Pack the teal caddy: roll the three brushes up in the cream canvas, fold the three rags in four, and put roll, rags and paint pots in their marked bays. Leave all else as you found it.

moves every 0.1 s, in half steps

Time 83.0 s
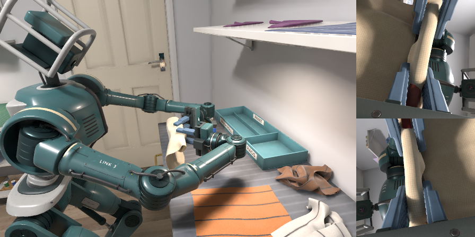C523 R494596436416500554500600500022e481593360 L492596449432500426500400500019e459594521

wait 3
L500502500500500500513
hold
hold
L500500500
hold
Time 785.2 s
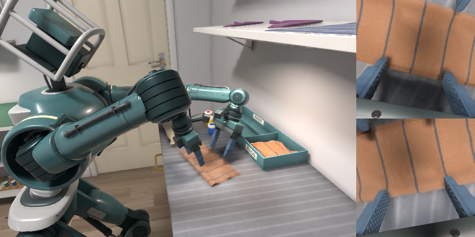C523 R510618425528595513543500410079e492533350 L531618437462590482457500590079e484568479

R500508500 L499508498500502500500
R500516500 L499514496
R500520500e503504503 L497516497500502500500
R500518500e502502508 L497516497500504500500
R500518500 L499516496
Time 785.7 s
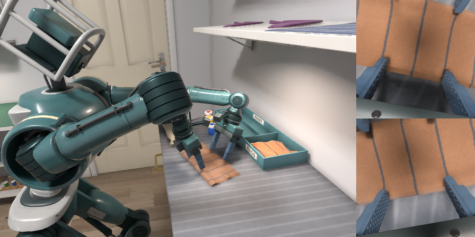C523 R510622425528595513543500410079e492534351 L531621436461590483459500591079e484569479

R499518498500502500500 L499516496500502500500
R500514500 L499512498
R500510500 L499508498
R500508500 L499506498
R500508500 L498506501
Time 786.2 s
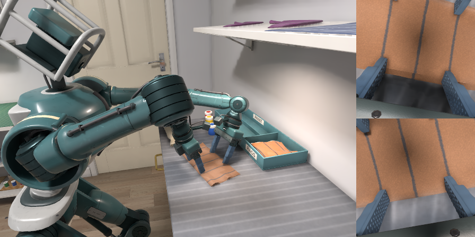C523 R510625425528595513542500409079e493536352 L531624436461590483460500592079e484571478

R500508500 L498508501
R500510500 L500510500
hold
hold
hold
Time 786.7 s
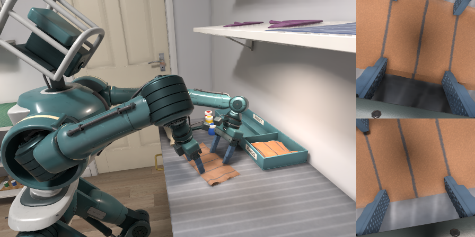C523 R510626425529595512542499409079e493536353 L531624436461591483460500592079e484571477

R500508500502500501490 L500510500500500500486
R500508500502500501490
R499508502503500503490
R499508502
R499508502503500503487 L500510500500500500490
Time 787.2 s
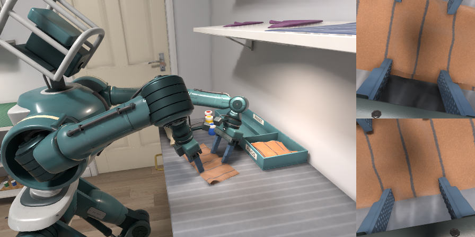C523 R510626425529595512542499409064e493536353 L531624435461591483461500592065e484571478

L500510500500500500490
L500508500500500500493
hold
R497508503501498502490 L501508502498500501487
R497508503501498502490
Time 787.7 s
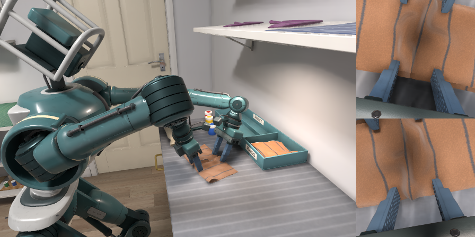C523 R510626425529595512542499409043e493536353 L531624436461591483461500592041e484571478

R499508502503500503493 L500508500
hold
R499508502502500501488 L499508498500500500486
hold
hold
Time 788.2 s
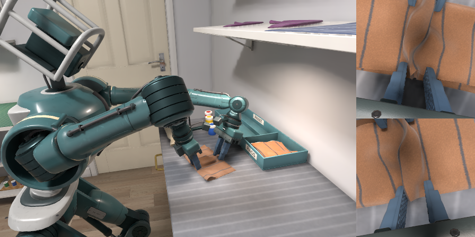C523 R510626425529595513542500409025e493537352 L530624436461591483461500592024e484571478

R498508501501500502497
hold
hold
R498508501501500502488 L502508499500500500490
L502506499500500500490
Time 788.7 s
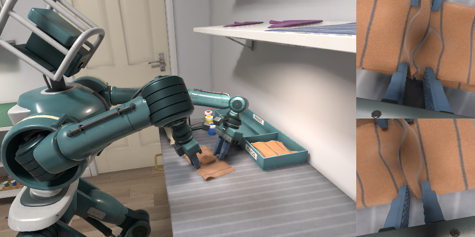C523 R510626425529595513542500409014e493537352 L531624436461591483461500592019e484571478

L500506500500500500491
hold
hold
hold
R499508498499500502494 L500506500500500500495
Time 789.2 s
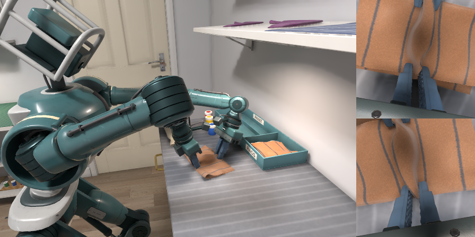C523 R510626425529595514543500410012e493537352 L530624436461591483461500592011e484571478

R499508498499500502494 L500506500500500500495
hold
hold
hold
hold
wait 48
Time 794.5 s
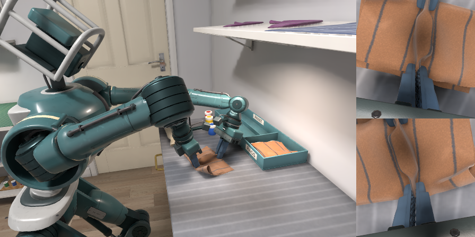C523 R510626425528595514543500410004e493537352 L530624436461591483461500592004e484571478

R499500498 L500498500500498500500
R497492497 L500490500e498486509
R497486497 L500484500501496498500
R498482499500498500500 L500482500
R498480501e495484497 L500484500499496498500
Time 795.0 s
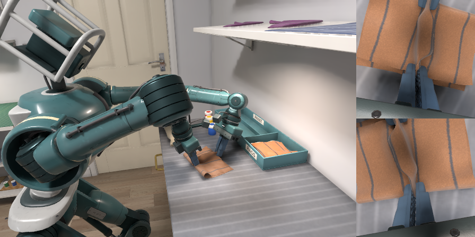C523 R509622425528595514543500410004e493536351 L530621435462591483458500591004e484568480

R498480501 L500484500
R496476499 L498476501500498500500
R496470499500498500500 L496468501502498499500
R498466499 L498464501
R498464499500498500500 L498464501500498500500
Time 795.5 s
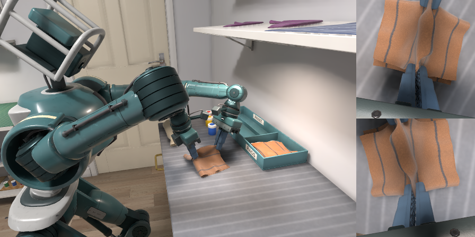C523 R509614425528595514544500410004e491532349 L530613435463591482457500590004e484564483

R495466497 L496466501
R496466499500498500500 L496466501500498500500
R496466499e488482493 L496466501500498500500
R497466497498498501500e488482493 L496466501500498500500
R496466499e489482491 L498464501500498500500
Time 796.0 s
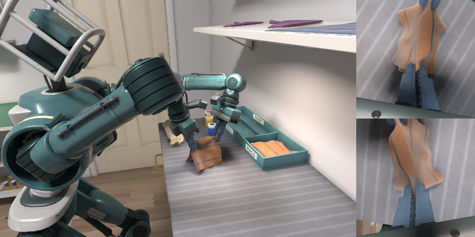C523 R508605425528595514546500411004e488527346 L528604436463591481455500589004e483560484

R496468499501498502500 L498468501500498500500
R498480499 L498480501
L500494500
hold
hold
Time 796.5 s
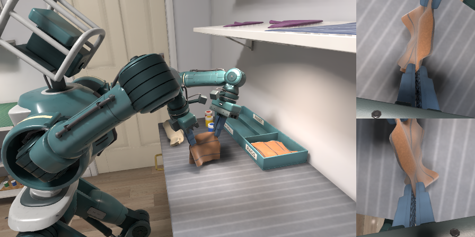C523 R507601424527595515546501411004e487526345 L528600436464591481454500589004e483558485

hold
hold
hold
hold
hold
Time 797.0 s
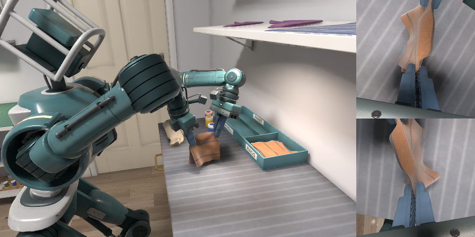C523 R507601424527595515546501411004e487526345 L528600436463591481454500589004e483558484

hold
hold
hold
hold
hold
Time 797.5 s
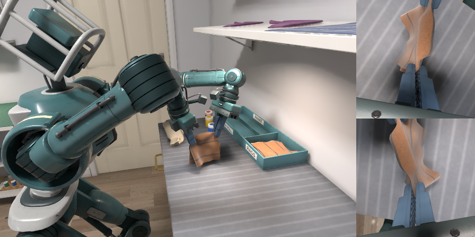C523 R507601424527595515546501411004e487526345 L528600436463591481454500589004e483558484

hold
hold
hold
hold
hold
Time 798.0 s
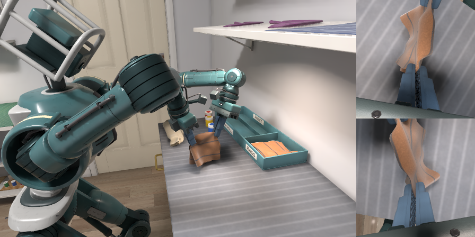C523 R507601424527595515546501411004e487526345 L528600436463591481454500589004e483558484

hold
R508496498497490497500 L501496504498490499500
R513492494496480495500 L502492506496480495500
R515492495496478495500 L502492508496476495500
R517492495494478495500 L502490506494478495500
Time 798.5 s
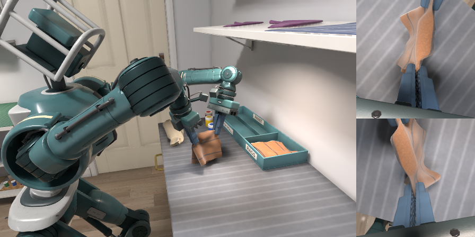C523 R510600424528595516558497419004e487526343 L528599437469592474442504582004e482558491

R517492495494478495500 L504492507494478495500
R515490494496478495500 L504492507494476495500e488490537
R515490494496478495500 L502490508494478495500e486490537
R515490495494476495500 L502490508496478495500
R516492497494476495500 L502492508494476495500
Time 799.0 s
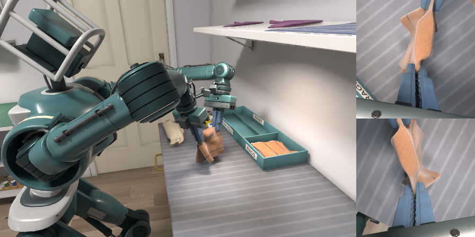C523 R514597422528594517574490434004e487528340 L529597439480591465427510567004e479557501

R515492495496478495500 L502490508494478495500
R515492494496478495500e497500490 L505490509494478495500
R517492493494478495500 L504490507494478495500
R517492495494478495500 L503492510495478497500
R515492495496478493500 L505492509496478495500
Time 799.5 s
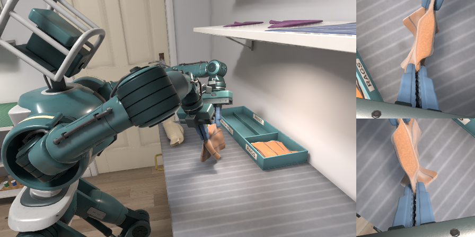C523 R519595421528594519586484452004e487529338 L530594441492590457415516549004e475557509

R522490496497480490500 L510490505497478490500
R529488498497482488500 L514488504497480488500
R531488499496482487500 L516488506496482487500
R530490502496480487500 L516490504496482487500
R532488501496482487500 L516490504496482487500
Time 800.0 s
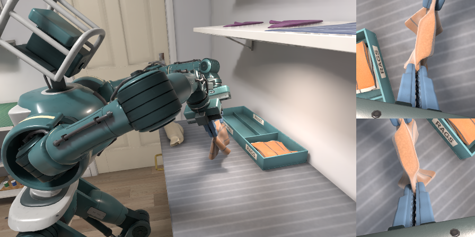C523 R527592420535591522591473469004e487531337 L534591442511588454409528532004e471556516

R532488501496482487500e499498498 L516488504496482487500
R532488501496482487500e499498498 L516488506496480487500
R531488499497482484500e499500496 L516488506496480487500
R529490500498480486500 L516488506496482487500
R531488499496480487500 L516488504496482487500
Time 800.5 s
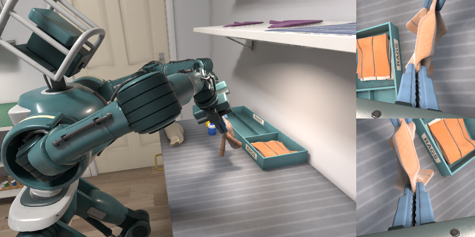C523 R535589420542587526591460487004e487531336 L539588444531584455410541514004e468555520

R532488501496482487500 L516488506496482487500e490484509
R532490501498484486500 L518490505499482488500e492486507
R536492502498484486500 L522492504499482488500e498492501
R543494504500486487500 L530494504499484488500
R545494505501486489500 L535496506500486487500
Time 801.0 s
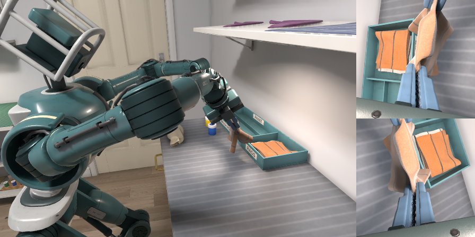C523 R544587421547583531587450500004e488533336 L544586445546579459414550500004e466553521

R545494503501486489500 L535496504501488489500
R545494503500488487500 L532496503501488489500
R545496505500488487500e506510507 L533496505501486489500
R543496506500486487500e506510507 L533496507501486489500
R543496506502488487500e508516506 L535494504500486487500
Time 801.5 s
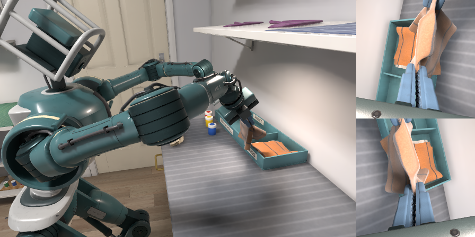C523 R558586422552576538579440512004e490537337 L555585446560573467421560489004e468552518

R547498505503492489500e509516510 L541498505502490487500
R550502506503496489500 L548502507503496489500
R550504508503498489500 L548504509501500489500
R552502506501500489500 L548504509501500489500
R550502506500500487500 L550504508503498489500e513502480
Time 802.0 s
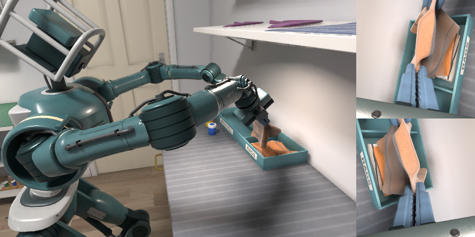C523 R572586424558570541572432513004e494542341 L568585448568567470428568488004e472554514

R550502506502500487500 L550504508502498487500
R552504506503500489500 L550502506502498487500
R550504506503500489500 L548504509503498489500
R539506505503500489500 L539506505501498489500
R530506502503500489500 L528508504501500489500
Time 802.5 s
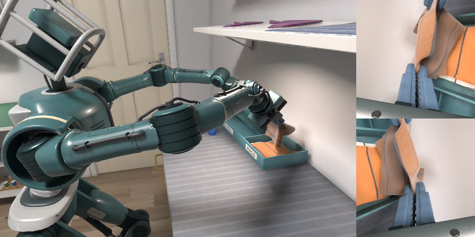C523 R583587426564563543566425512004e496548347 L579586449575560472435575488004e476557508

R525506501501500489500 L524508503503500489500
R526508503501500489500e501504512 L524508503503500489500
R525508501503500489500 L526510503502500491500
R525508501503500489500 L526510503502500491500
R525510501501500489500 L526508503503500489500
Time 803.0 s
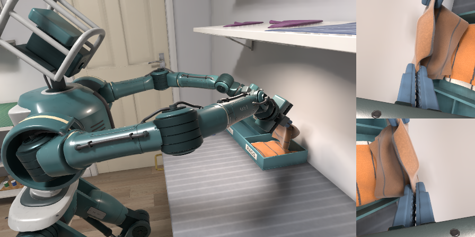C523 R591590426571555544557418511004e497551350 L587589450581553473443582490004e478560505

R523508501502500491500 L522506504503498489500
R515504502 L513504502
R506500500501502498500 L504502501499500498500
hold
hold
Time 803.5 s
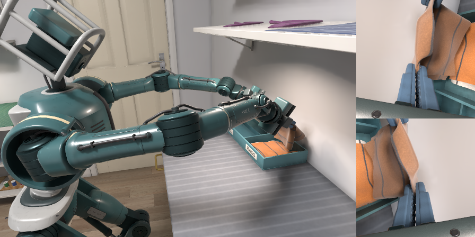C523 R594590427573552545554416510004e498553352 L589590450583550473447584490004e478562503

hold
hold
hold
hold
hold
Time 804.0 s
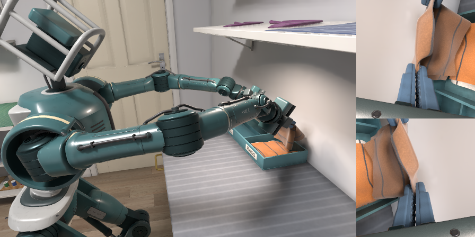C523 R593590427573552545554416510004e498553352 L589590450583550473447584490004e478562503

hold
R508504500499500496500 L509502502501500498500
R517506501500500494500 L518506503502500493500
R520508503502500493500 L520508503502500493500
R520506503502500491500 L520508503502500493500
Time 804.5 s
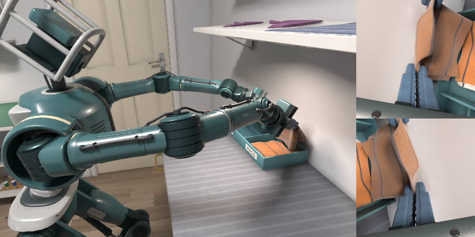C523 R597592427575549545550414509004e498555354 L593591451585546474450586492004e479563501

R519506501502500491500 L520508503502500491500
R519508501500500494500 L518508505500498492500
R513510502501500496500 L513510502
R506514500 L507514502
R506518498 L504518501
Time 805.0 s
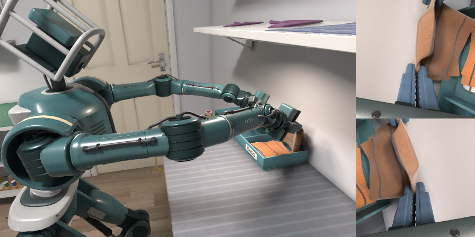C523 R600595427577545546546412509004e499559357 L596594451587543474454588491004e480566498

R502516499 L502516499
R491514498499500502500 L491514498501500502500
R482510497498500507500 L480510497500500506500
R478506496500500506500 L477508499500500506500e495488518
R475508495500500506500 L476508497498500507500e495488518
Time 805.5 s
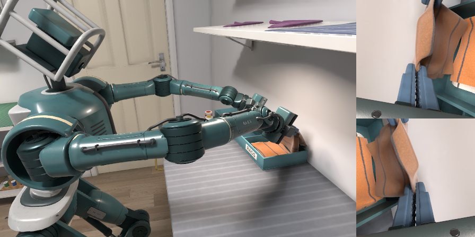C523 R597598427575548545550414510004e499559354 L593597450585546474451587491004e480566500

R474512495497500509500 L474510495499500511500e494496516
R472512496498500513500 L472512496498500513500e494498516
R470512496498500515500 L472512496498500513500e494494516
R472512496498500513500e502494491 L472514496498500513500e494494514
R474516495496500514500e497494490 L472516496498500513500
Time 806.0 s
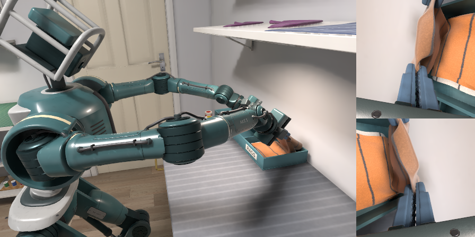C523 R589602426569558544560421511004e498556350 L585601449579555473441580489004e478565505

R474520495496500516500e498494492 L474520495496500516500
R474518495496500516500e498492494 L475518495496500516500
R474520495496500516500 L475520495496500516500
R479522498498500515500 L478520496498500515500
R485520498498500515500 L483518499498502515500
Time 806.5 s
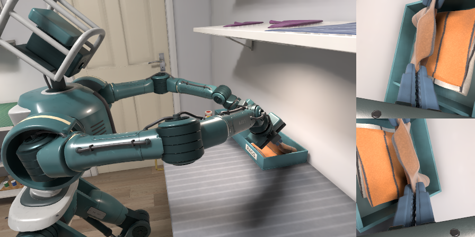C523 R583606425561567542570429513004e498556348 L579605448571564472431571487004e477565506

R487520498498500513500 L485518498498502515500
R485518498498500513500 L487520498498500513500
R489516497497500511500 L489518497497500511500
R493514498498500509500 L493516498498500509500
R493514498498500507500 L493514498500500506500
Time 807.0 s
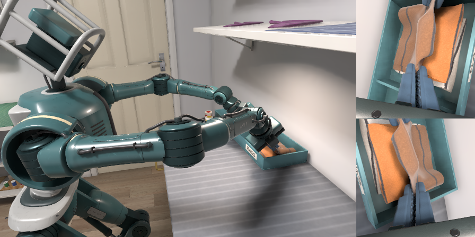C523 R579612424552575541577438514004e498558349 L576611448563572470423562486004e477567506

R493514498498500507500 L493512498500500506500
hold
L500502500
hold
hold
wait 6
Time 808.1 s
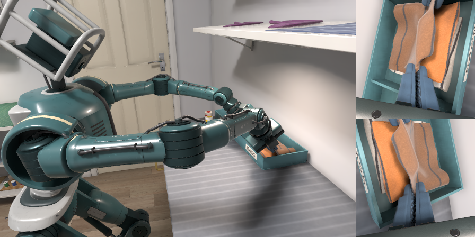C523 R579613424550577540579440515004e498558349 L575612447561573470421560486004e477567505

R498502501501500498500 L498502501499500498500
R496506499 L498504501499500496500
R498506499501500496500 L496506499501500496500
R498506499501500496511 L496506499501500496511
hold
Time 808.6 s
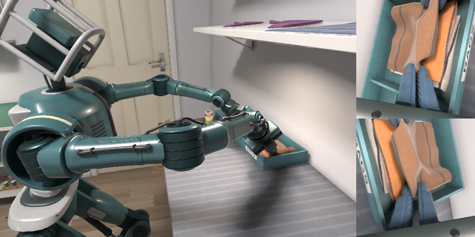C523 R578614424553574541577438514013e498558348 L574613448564571470424563486008e477568507

hold
hold
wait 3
R498500501 L498500499
R498498499 L498498499
R493490498 L494490500
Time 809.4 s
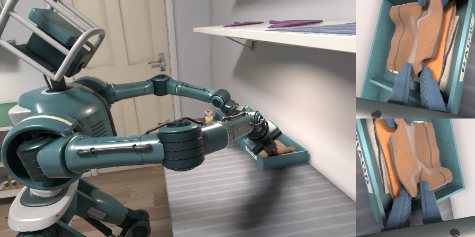C523 R578614424553574541577438514015e498558348 L574613447564571470423563486015e476568507

R489484497 L489484499
R487482498 L487480498
R489482497 L489480497
R489482497 L489482497
R487482498e495480491 L487482498
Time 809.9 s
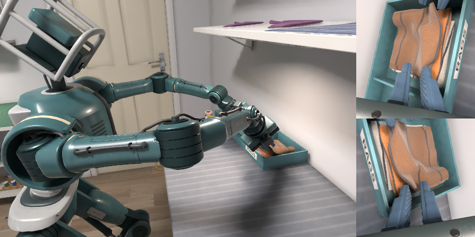C523 R574609423553574541577438514015e497555344 L571608447564571470423563486015e475565510

R485478498 L484478496
R483472499 L484474496
R482472497 L482472497e496478507
R482472497 L482472497
R480472497 L482472497
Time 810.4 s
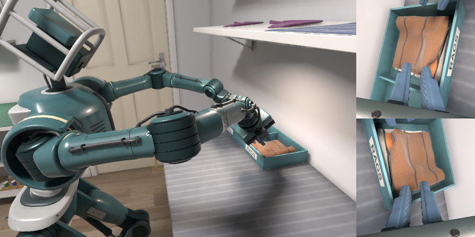C523 R570603422553574541577438514015e495549341 L567602446564571470424563486015e473560513

R482476497 L482476497
R491486498 L489484497
R498494501 L498494499
hold
hold
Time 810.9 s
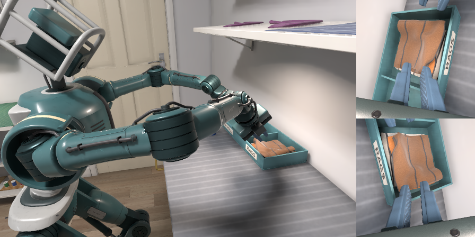C523 R568599422553574541577438514015e495547339 L564598446564571470423563486015e473558514

hold
hold
R481490491496504499509 L480490510507496502509
R463478480492508500518 L461478518511492503518
R455472476490510501500e480458481 L454470520513492502500
R457476475490510501516 L454476520514492506516
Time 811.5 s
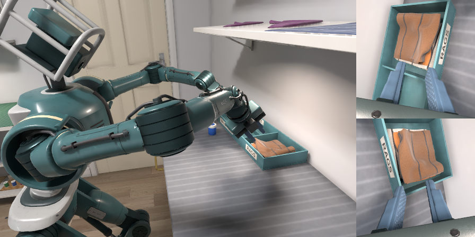C523 R561595419555576535577438513033e492541336 L557594449564574477423563487033e470554517

R458476477490510501500 L454476522514492506500e484464511
R457474475490510503509 L454474520514494504509e483464511
R456474478490510503500 L454474520514494504500
R460478478492510500500 L458478519514492506500
R477486486494506500500 L476484511
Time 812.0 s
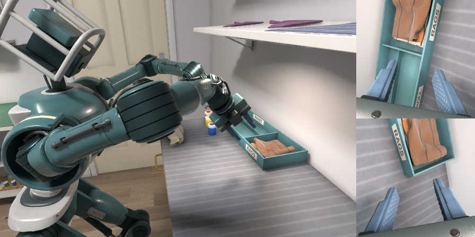C523 R549588412557579523579440511050e487533332 L544587454561579492421561490050e465546520

L492494502
L500502500
hold
hold
hold
R499500502
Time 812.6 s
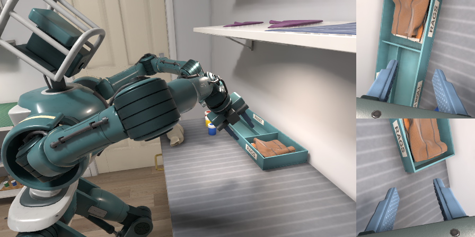C523 R549587412557579521579440511050e486532332 L543586455561579493421560490050e465545520

hold
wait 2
B500501500
B500504500
B500509500
B500514500
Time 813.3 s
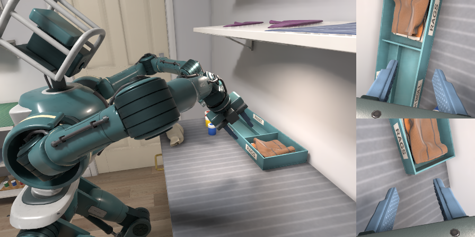C523 R548587414557579521579440511050e486532334 L543586456561579493421560490050e465545522

B500519500
B501522500
B501526500
B500529500
B500532499
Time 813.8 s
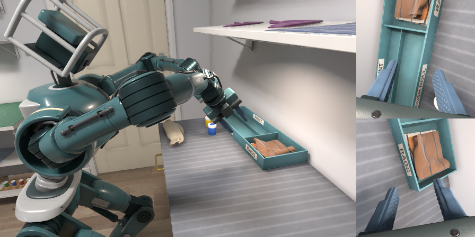C523 R547587426557579521579440511050e485532347 L542586469561579493421560490050e463545535

B501534499
B501535500
B501536500
B500537500
B500537500
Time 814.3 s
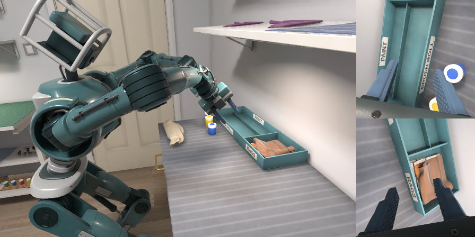C523 R545587444557579521579440511050e482532367 L540586487561579493421560490050e461545554

B501536500
B501534499
B500532499
B500529500
B501526500
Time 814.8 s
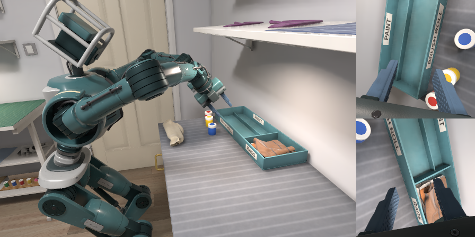C523 R542587464557579521579440511050e480532385 L537586507561579493421560490050e459545572

B501522500
B500519500
B500515500
B500510500
B500505500
